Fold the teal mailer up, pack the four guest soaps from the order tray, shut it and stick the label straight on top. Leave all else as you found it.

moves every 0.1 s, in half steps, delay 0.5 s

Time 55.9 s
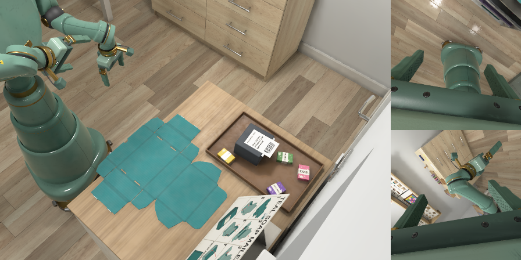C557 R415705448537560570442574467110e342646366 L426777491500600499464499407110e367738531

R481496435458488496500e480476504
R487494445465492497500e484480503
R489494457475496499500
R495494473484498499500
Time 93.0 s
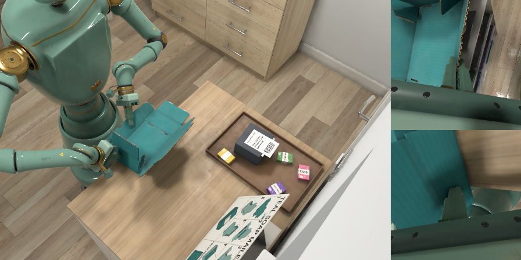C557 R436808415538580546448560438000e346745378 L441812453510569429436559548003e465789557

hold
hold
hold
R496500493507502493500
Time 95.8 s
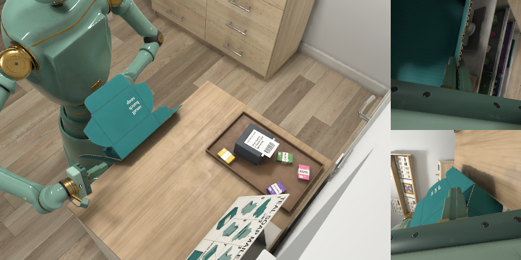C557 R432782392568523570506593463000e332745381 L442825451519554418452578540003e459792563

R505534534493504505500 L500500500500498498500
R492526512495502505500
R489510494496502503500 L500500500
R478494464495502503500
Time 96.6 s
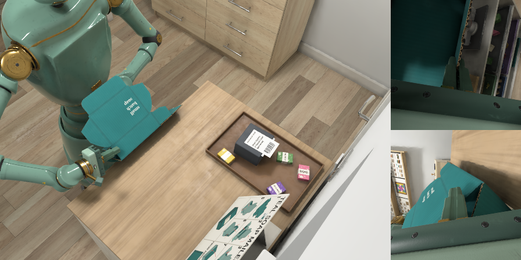C557 R439790413568525568507591459000e334750382 L442825452522551417456581538003e458793564

R443572499477508519500
R454586524477508519500
R464586536481508516500
R485564546486506511500
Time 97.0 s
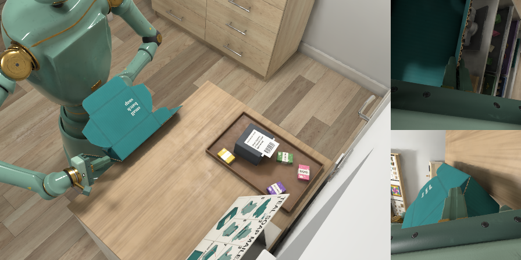C557 R430790401569532565502589454000e329744382 L442825452522550416455581537003e458793565

R504538552491504508500
R517512554493504507500
R521496553493502505500
R517488545493502505500
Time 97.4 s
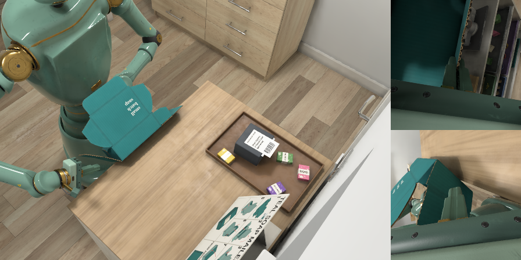C557 R419805401568550554488580442000e322738383 L442825452522550416455581537003e458793565

R511488535493504505500
R504492518
hold
hold
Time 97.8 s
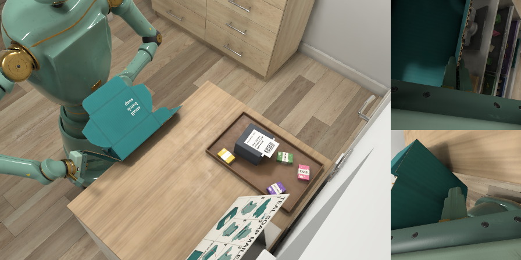C557 R420812412566557549481575437000e323740384 L442825452522550416455581537003e458793565

R500500502
hold
hold
R492498502500500502540
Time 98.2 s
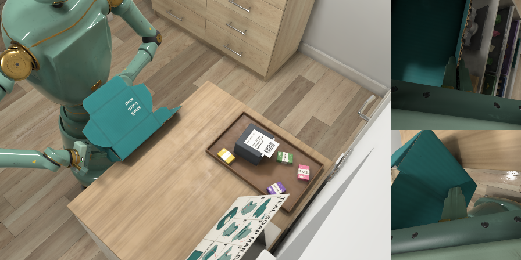C557 R422810418566561545478572434000e324740383 L442825452522550416455581537003e458793565

R484496501500500502540
R474492503501500504540
R465490511501500504526 L500504498504500499500
R462490516499502504500
R463490520496502503500
R467492517496500503500
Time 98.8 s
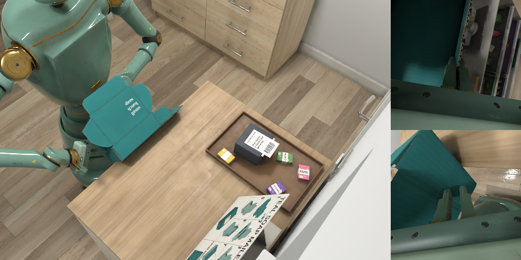C557 R421810417565561545477572434030e324740383 L442825452522550416455581537003e457793565

R475494515498500502500
R491498516
R507502517
R523502522
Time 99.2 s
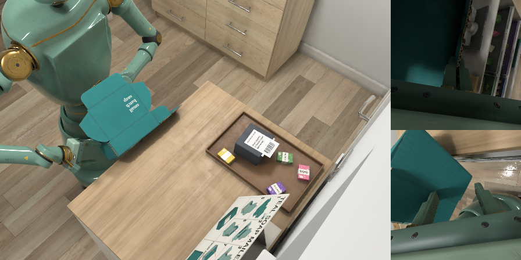C557 R414808419564563544475571434065e320735384 L442825452522550416455581537003e457793565

R530502527
R525504524
R518504517
R510502510 L500500498
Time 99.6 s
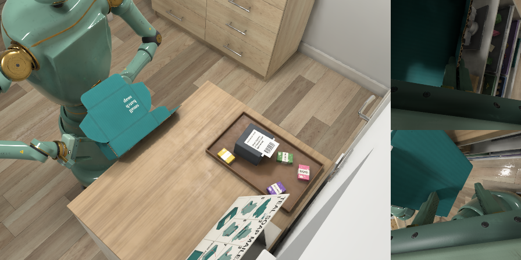C557 R410808423563565542473570433066e317731385 L442825452522551417455581537003e457793565

hold
hold
hold
R507504507496500503500
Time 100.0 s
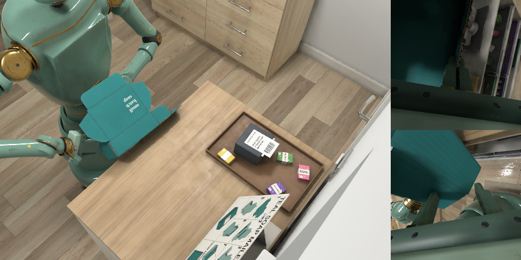C557 R415808427563565543474570434065e320736384 L442825452522550416455581537003e457793565

R516508511495500505503
R527512513491502508500e531528492 L498498498500502502500
R535516509488506511506
R535518499484508513500
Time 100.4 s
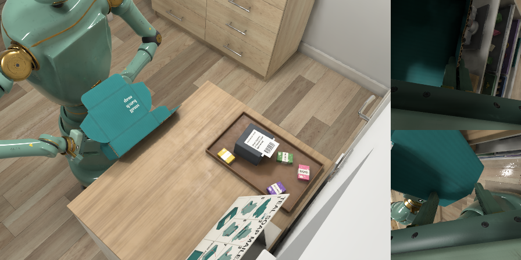C557 R416808428563564543474570434065e321737384 L442825452523551417455581537003e457793565

R529520490482508514494
R521518484484506511500
R516514487489506508492
R510512488493504505500
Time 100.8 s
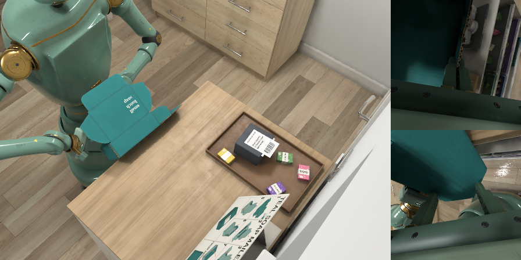C557 R420810430561569539471566431074e325741383 L442825452523551417454581537003e457794565

R509510492495502503492
R506510491496502503493
R509508492498500502494
R508508490498500502500
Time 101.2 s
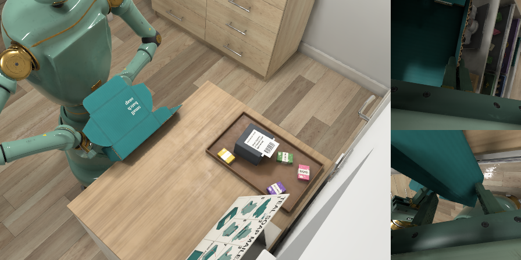C557 R425814428556578528461555426061e332748382 L442825452524551417454581537003e457794564

R506508491496502501490
R504508491496502501491
R503506493
hold
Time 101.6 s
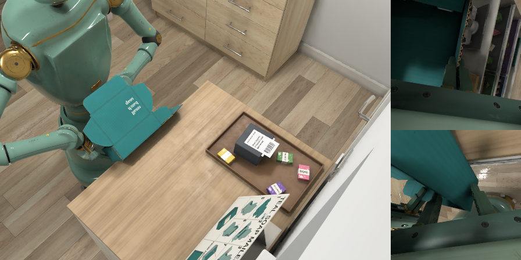C557 R426816426554580525458551425053e334749382 L442825452523551417454581537003e457794565

hold
hold
hold
R504500497498500500497 L496496499505502505500
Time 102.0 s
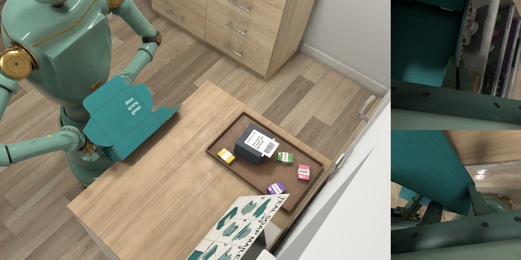C557 R427817424553582522457549424045e335750382 L442825452523551417454581537003e457793565

R503498495498502502493 L496492501508502511500
R505496495496502503500 L496488501514502518500
R505492497495502503500 L494484499519502523500
R507490495493502505497 L496480499522502528500
R507490495491504506500 L497478496522502530500
R507488496491504506500 L499478496522500530500
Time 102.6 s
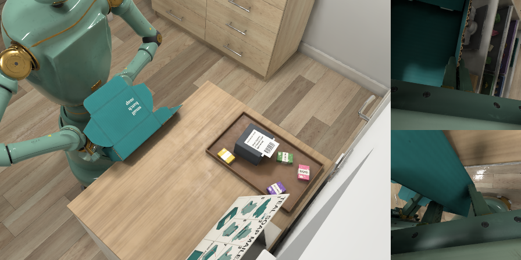C557 R427817424552583521456547424039e336750382 L442824452521553418453579539003e458793564

R506490499493504505500 L499478496522500530500
R506490499493502505500 L499478496522500530500
R508492498489502508497 L499478496522500528500
R515496495483506516500 L499480496522500528500
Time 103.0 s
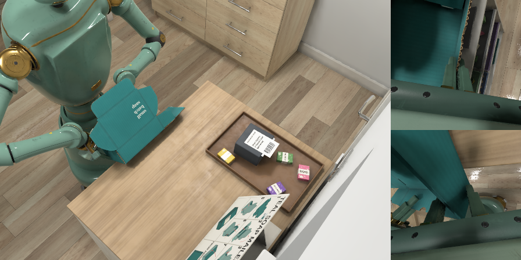C557 R427815423549585517453542423036e337750381 L441821453511567426441564549003e462791561

R521502492476510521495 L499480496520500527500
R526508487471512526500e606500497 L501482494517502525500
R525510483469512527493e624468496 L498484492517504523500
R520508478469512527500e615460502 L498484492516502521500
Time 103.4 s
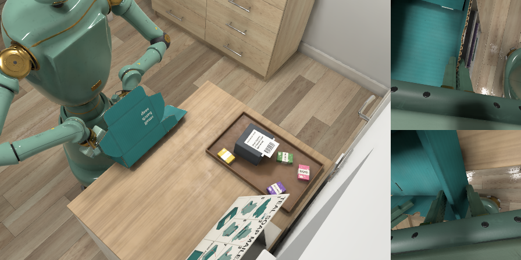C557 R428812422545589509449535421035e341750381 L441816453496579439430541558003e468787553

R514508477475512526490e591472508 L495488493515504522500
R504510479484508524500e561482510 L495490497512506518500
R498510480486508521490e551482510 L491492498509508515500
R497510484487508515490e540484508 L489496498506508509500
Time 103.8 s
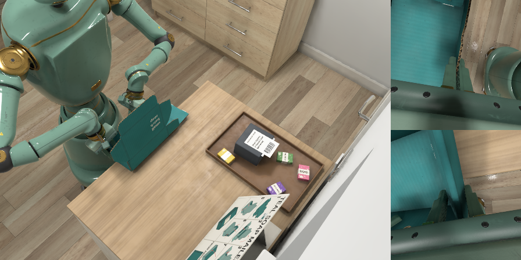C557 R431812419529595489438510422026e356752380 L443812452483585451424520562003e474782547

R498510488489506508490e527486505
R498508492493504505490e521488504 L490498500
R501508496495502505491e521490504
R502508498497502505491
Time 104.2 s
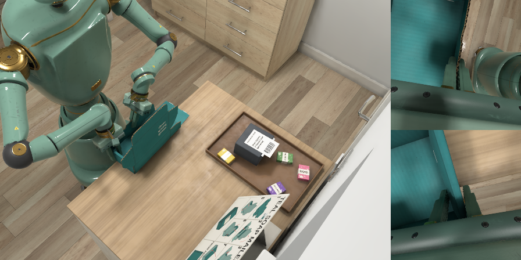C557 R433812416514596475435490425024e373745380 L444809451473587458421505561003e477778543

R501508496495504505492
hold
hold
hold
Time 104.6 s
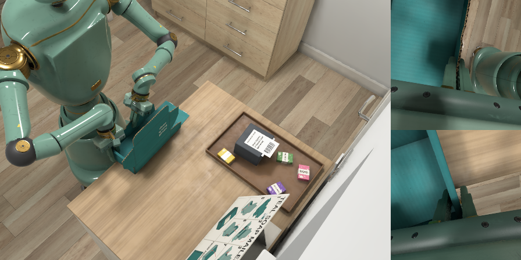C557 R432812415510595472434485426017e377742380 L444809451473587459421504561003e477777542

R499508496491506508500
R499510496488504511500e541488512 L490498500501506504500
R499512496483504516500e560476516 L494498499501504504500
R499512496479502518500e572472524 L496498499500502502500
R500514498477502519500e577472529 L496498499
R498516498476502521491e582472534 L496498499
R498516498476502521490e583476538 L496498499502502502500
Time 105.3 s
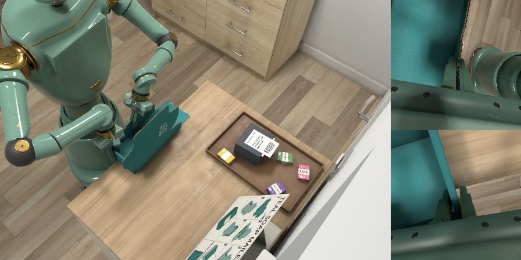C557 R432812415511595472435486425016e377741380 L444809451473587459421504561003e477777542

R498518498476502521490
R498518500477500519490
R498518500481500516490
R498518502486502513490
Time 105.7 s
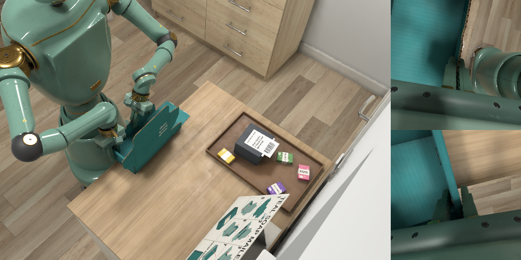C557 R432812414507594465437477426020e385735382 L445809451473587458421505561003e477777543

R500518502490502510490
R500518502492502510490
R500518502492502510490
hold
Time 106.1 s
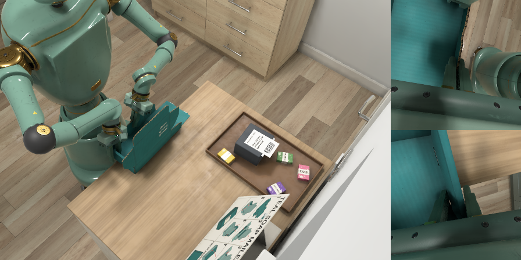C557 R432812414500590456441464428028e394731386 L445809451473587458421505561003e478777543

R500518502491502508504
hold
R504516501496500501500
R510512500506498489500
R520506496515494475504 L495498497502502502527
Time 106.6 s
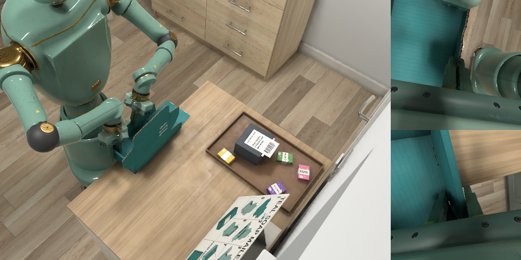C557 R432812414498589454441461429029e396730387 L445809451473587458421505561003e478777543

R527500493523492463505
R527492491528492458500 L498498498
R517488493524494465500 L504484507
R509490496516496476500 L507468517
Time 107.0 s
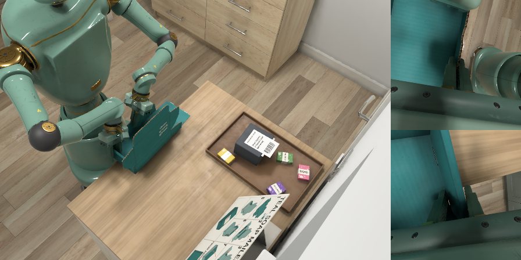C557 R432813414497588453441460429031e396730387 L445809451473587458421505561003e478777543

R506496499508496488500 L512464520500500502500
L511478512
hold
L498500500
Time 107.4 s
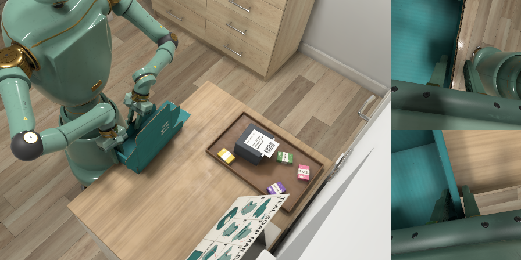C557 R437812413521592468439487422023e381733380 L444809451473587459421504561030e478777542

hold
L503492504
L509472515
R498498500502500498477 L516458521498492502500
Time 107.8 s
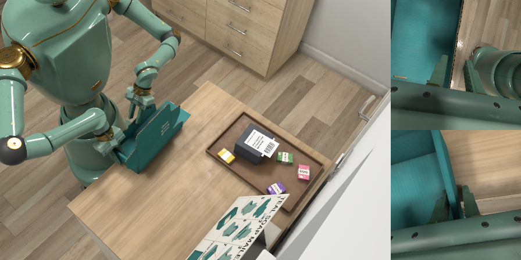C557 R438811412532591475440499420023e373735378 L446803454472587459421503561030e481773544

L522460520498478511500
R498500502500500500500 L527472515500462518494
R500500502 L530486508501450526500
L531494504500442531496
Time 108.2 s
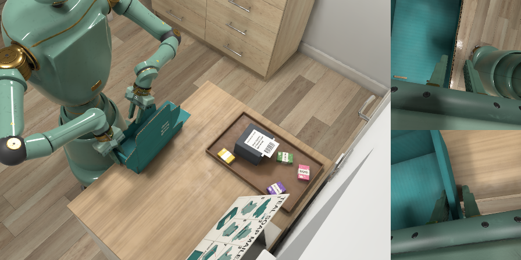C557 R438811412532591475440499420023e373735378 L446802454472587459421503561030e481773544

L535498503500440531500
R503500493500498500500 L542498506500440531496e487516539
R516500478500488500500 L544500507500440531500
R531500461500478500500 L547500509500440531496
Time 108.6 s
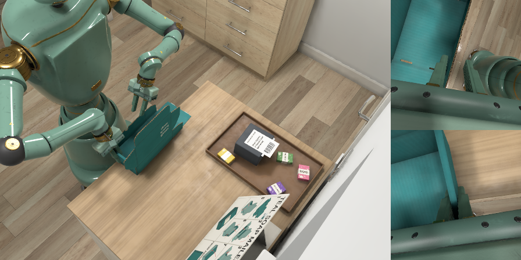C557 R438811412533591476440500420009e372735378 L451795458473585454413498548024e485769549

R545502442500470500500 L551502512500440531500
R552502434500464500500 L554504516500440531497
R554502434500464500500 L556506517500440531500
R546502446500470498500 L557506519500440531500
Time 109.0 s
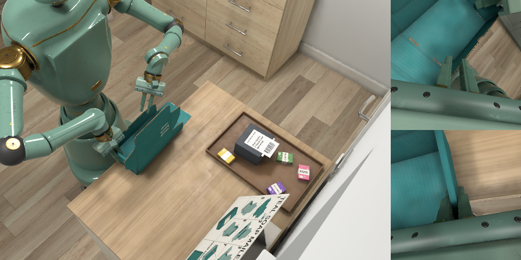C557 R438811412533591476440500420009e372735378 L459794458476579444403476507016e483772558

R528502466500482498500e508492500 L558508525500440531500
R513502483500492498500 L560512523500444531493
L561520510500456533500
R502502498 L564530493501470535500
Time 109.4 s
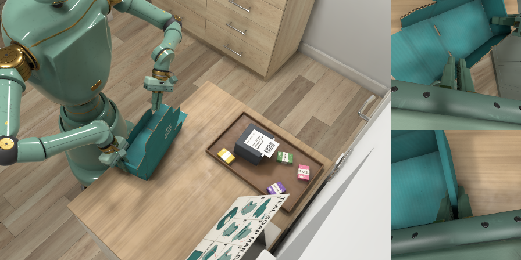C557 R447811401537592484459500409009e369733377 L470794461486575436417455466007e481773566

L562540475501486535500e499510465
L558540466498496533500
L543532471497500527500
L527520482497502517500
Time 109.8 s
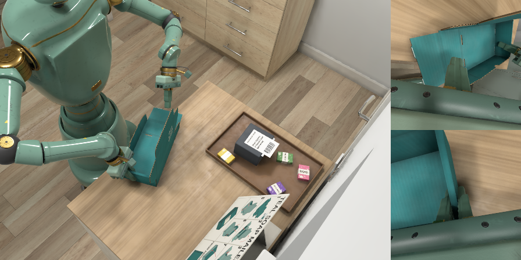C557 R454811393539591490474500404009e370732377 L482796466497574433451440437000e479774573

L513508491
hold
hold
hold
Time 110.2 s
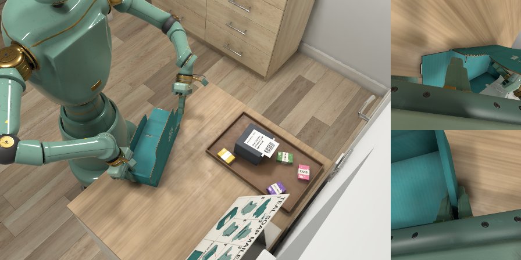C557 R454811393539591490474500403009e370731377 L495804461488572432477431431000e479775567

hold
hold
L498500500
hold
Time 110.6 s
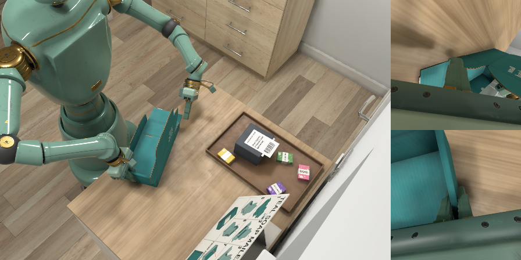C557 R454811393539591490474500403009e370731377 L499807459482570431481429432000e480775563

hold
L498510482
L495520464500500502500
L484526450
L469526449498500500500
L444518466490500500500
L422508487482500502500
L417500484480500492500
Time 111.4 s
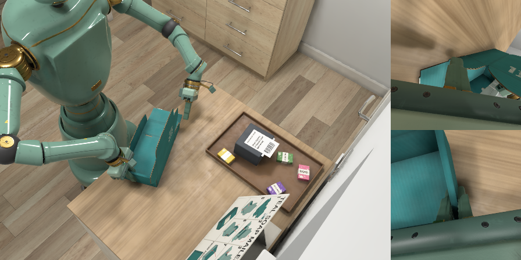C557 R454811393539591490474500403009e370731377 L499807458482571431481429432000e480776562

L427500462484500479500
L447502437485500464500
L471500424485502456500
L494498430488502462500
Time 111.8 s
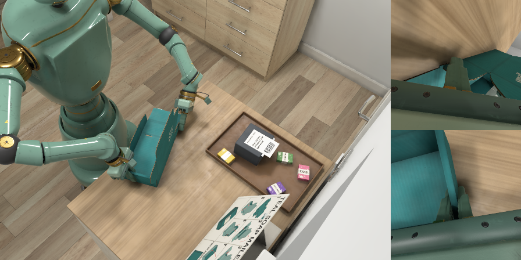C557 R454811393539592490474500403009e370731377 L492813448481569430482427434000e477780554

L511496443493500475500
L516498466
L511500494502498500500
L493500536507498517500
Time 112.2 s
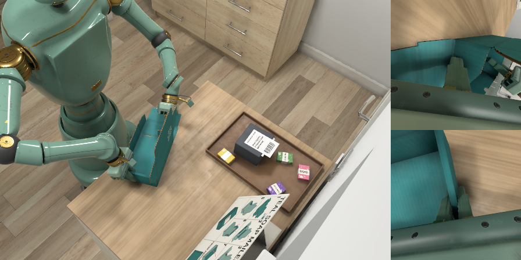C557 R454811393539591490475500403009e370731377 L478813441490561421471423444000e468788555

L476498574515498532500
L470498594524498540500
L473498597531498541500
L466498607522500528500
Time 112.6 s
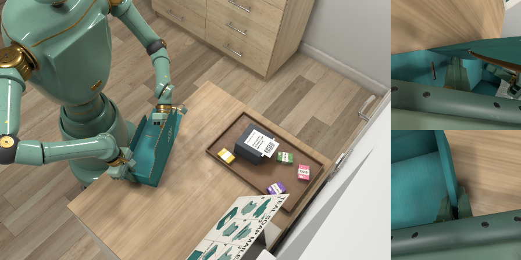C557 R454811393539592490474500404009e370731377 L478813429501557418456427448000e464789545

L452500616511500516500
L423502605
L406502572
L417502513e463524509
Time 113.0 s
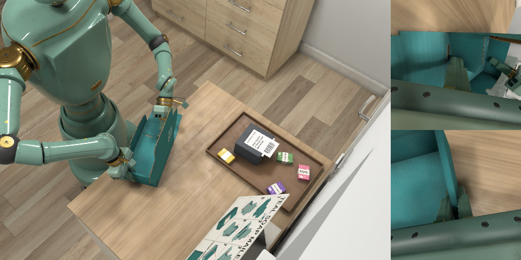C557 R454811393539591490474500403009e370732377 L474813442491565424471425440000e467788554

L445500462
R500502500500500500500 L498500441
L544500446502500500500
L562500445
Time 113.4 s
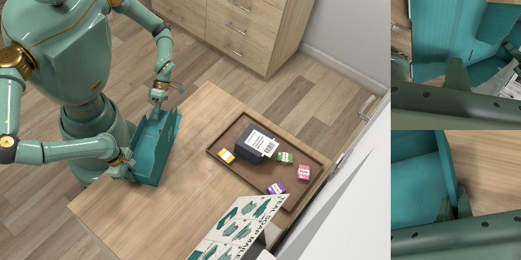C557 R454811393539591490474500403009e370732377 L464813464482570431482429432000e467785573

L559498437
L534498426
L504498420
L475498427
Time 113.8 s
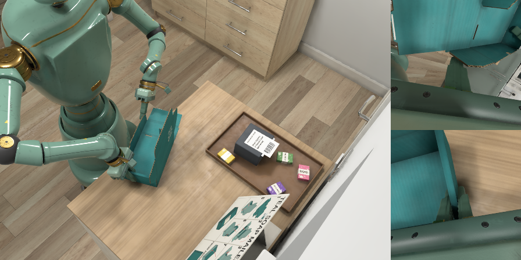C557 R454811393539592490474500403009e370732377 L454813460482570431482429432000e462790569

L460498445
L461500467
L473498487
L507498517
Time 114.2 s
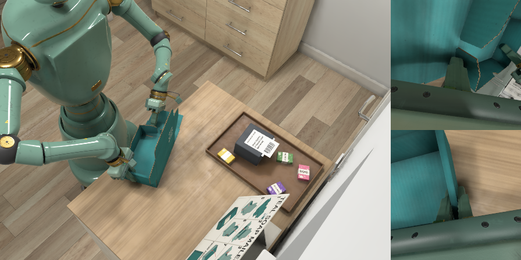C557 R454811393539591489473500404009e370732377 L465813447481571432481429432000e468788555

L542498547
L554496587498500500500
L544494616496500501500
L526492629493502504500e501484636
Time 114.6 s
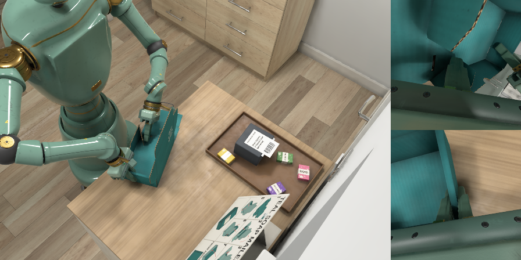C557 R454811393539591490474500403009e370732377 L458813435482571432481430431000e465789543

L515492636491502504500e487474649
L510500633488502502500e475464650
L506514623484502501500
L501540586480502494500
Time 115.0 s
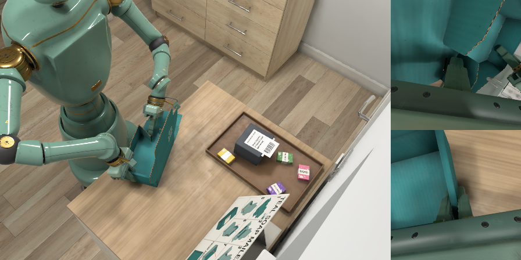C557 R454811393539591490474500403009e370731377 L464813444482571431482429432000e467788553

L495562544476502484500
L487570505477502478500
L481562475479502476500
L476534444484502481500
